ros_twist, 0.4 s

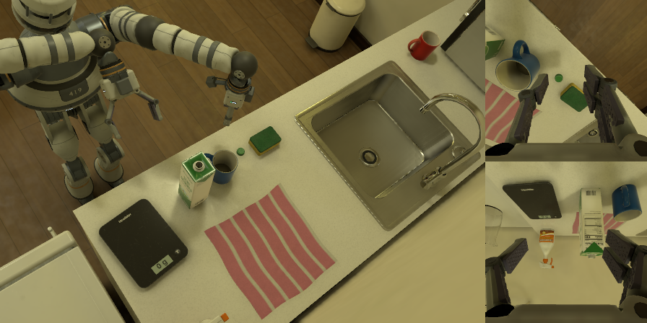R 385 53 236, 75 -2 -66, 2 100 -1, 106. L 452 319 183, -1 0 -100, -67 74 1, 52. Camera 912 -219 1284, -25 38 -89, 59 79 18

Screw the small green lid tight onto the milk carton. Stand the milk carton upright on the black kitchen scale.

right_twist: {linear: {x: 0.167, y: 0.139, z: -0.108}, angular: {x: 0.00, y: -0.98, z: 0.00}}
right_gripper: {position: 0.103}
left_twist: {linear: {x: 0.107, y: 0.051, z: -0.221}, angular: {x: 0.02, y: 0.00, z: 0.87}}
left_gripper: {position: 0.047}
